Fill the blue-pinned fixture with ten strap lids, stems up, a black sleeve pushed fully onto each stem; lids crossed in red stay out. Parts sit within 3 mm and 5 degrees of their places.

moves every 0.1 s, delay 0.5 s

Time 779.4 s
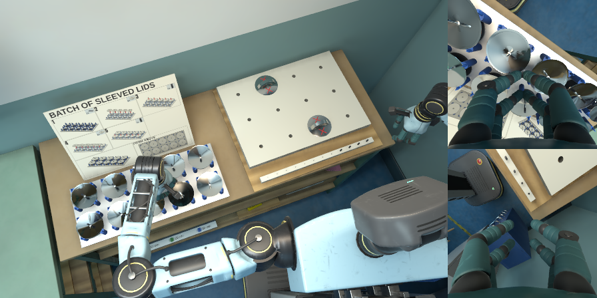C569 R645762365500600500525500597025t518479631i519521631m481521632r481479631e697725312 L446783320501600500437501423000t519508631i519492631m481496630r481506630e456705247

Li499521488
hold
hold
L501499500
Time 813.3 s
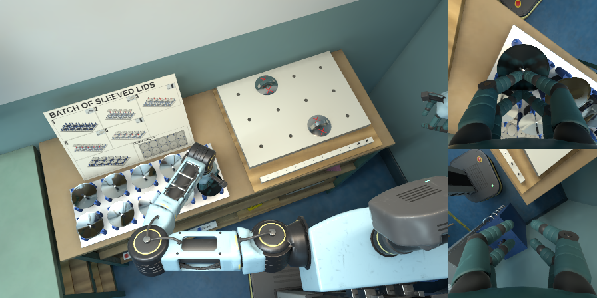C569 R662747369500600500525500597025t518479631i519521631m481521631r481479631e706718313 L486792334501600500437500423000t519509629i519494630m481495630r481505630e459711267

L506465503t499509501i500488500
L513455509r500508500
L522450517i500499500m500496500
L529451522r500502500
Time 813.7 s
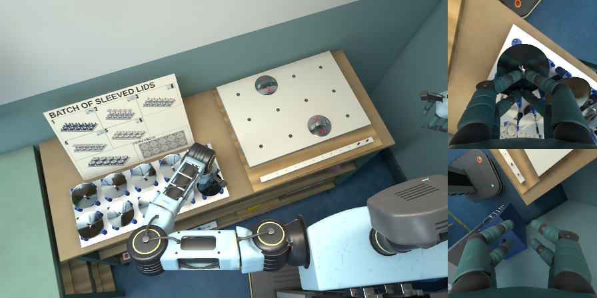C569 R662747369500600500525500597025t518479631i519521631m481521632r481479631e706718313 L486791334501600500437500423009t519514630i519488631m481490630r481510630e459710266

L530458522
L526467518
L517479511
L509489505
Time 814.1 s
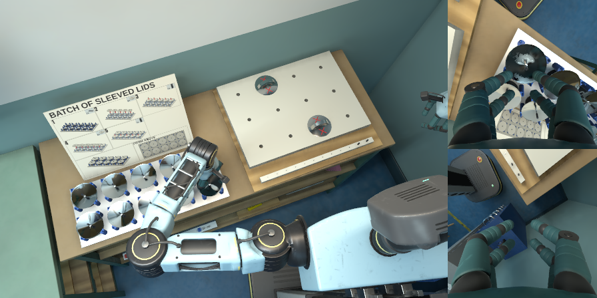C569 R662747369500600500525500597025t518479631i519521631m481521632r481479631e706718313 L489778336500600500437500422030t518523631i519477631m481478631r481522631e459709267

hold
hold
hold
hold
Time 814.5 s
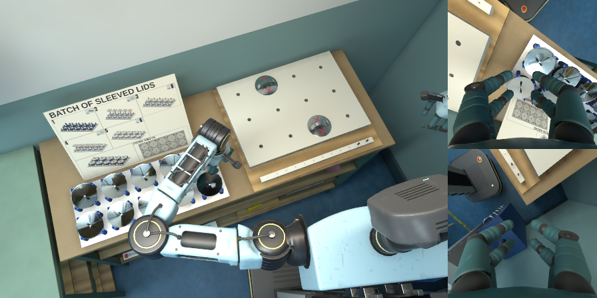C569 R662747369500600500525500597025t518479631i519521631m481521631r481479631e707718313 L497767343500600500437500423030t518523631i519477631m481477631r481523631e460711276

hold
hold
hold
hold
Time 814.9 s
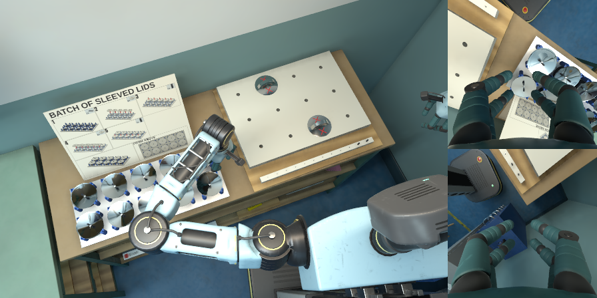C569 R662747369500600500525500597025t518479631i519521631m481521632r481479631e707718313 L498766343500600500437500423030t518523631i519477631m481477631r481523631e460711277

hold
hold
hold
hold
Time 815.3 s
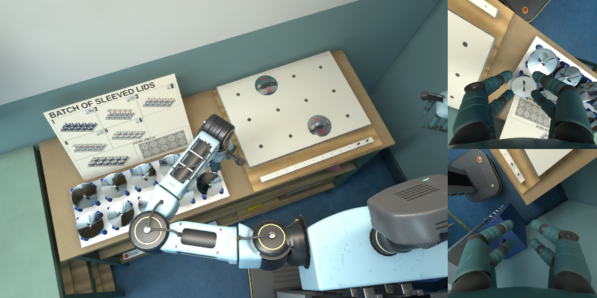C569 R662747369500600500525500597025t518479631i519521631m481521631r481479631e707718313 L498766343500600500437500423030t518523631i519477631m481477631r481523631e460711277

hold
hold
hold
hold
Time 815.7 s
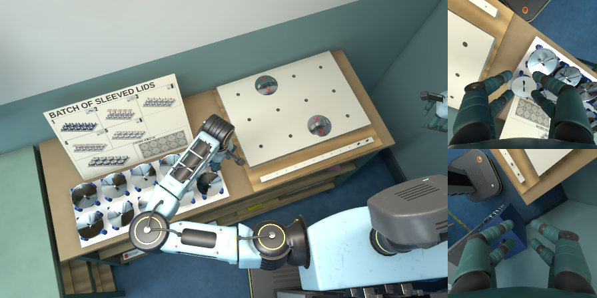C569 R662747369500600500525500597025t518479631i519521631m481521632r481479631e707718313 L498766343500600500437500423030t518523631i519477631m481477631r481523631e460711277

done
